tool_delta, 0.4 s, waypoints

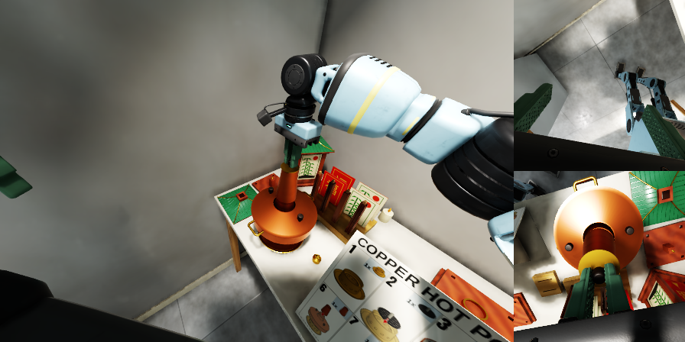R 94 268 386, 0 100 0, -53 0 85, 15. L -356 144 165, 0 100 0, 98 0 -20, 110. Base. Camera 610, 0 62 79, 100 0 0

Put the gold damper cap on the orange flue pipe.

R499502506500500501485 L500501501500500500500 B500500500
